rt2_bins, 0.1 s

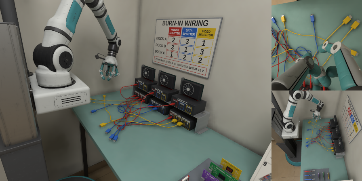R 394 219 992, -36 -22 -91, 77 48 -42, 39, tips 0 28 100, 18 -5 146, 16 22 108, -16 22 108, -18 -6 147. Base. Camera -43 -703 1305, 56 75 -36, 81 -58 6

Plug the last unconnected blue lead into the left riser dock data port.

0 128 128 128 128 128 128 193 128 128 128 128 128 128 128 128 128 128 128 128 128 128 128 126 122 128
